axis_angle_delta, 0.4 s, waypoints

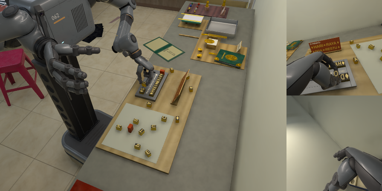R 514 -279 522, 89 43 -12, 44 -90 4, 96, tips 17 -13 122, 29 106 123, 6 107 125, -18 107 121. L 396 132 71, 7 -40 -92, -91 -40 11, 8, tips 16 -30 124, 25 -65 125, 6 -44 68, -13 -41 61. Camera 864 -557 849, -39 56 -73, 85 53 -5

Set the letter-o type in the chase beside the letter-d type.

right position: 0.0 0.0 0.0
left position: 0.0 0.0 -0.3; rotation: 0.73 0.40 0.55 0.3; gripper: 0.0; thumb: 0.1 -0.6 -0.1; index: -0.1 0.6 -0.1; middle: 0.0 0.0 0.0; ring: 0.0 0.0 0.0
